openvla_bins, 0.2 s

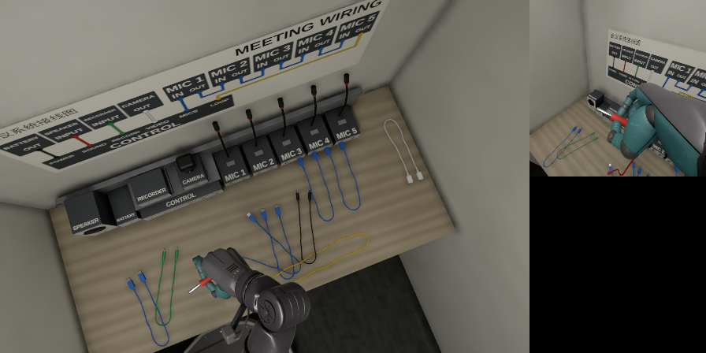R -125 219 799, -40 43 81, -58 -80 14, 0, tips 18 36 104, 19 58 103, 7 32 75, -8 29 71, -16 29 62. Base. Camera 1404, 0 -18 -98

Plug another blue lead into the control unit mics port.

128 128 128 128 128 128 0 128 128 128 128 128 128 128 128 128 128 128 128 128 128 128 128 128 128
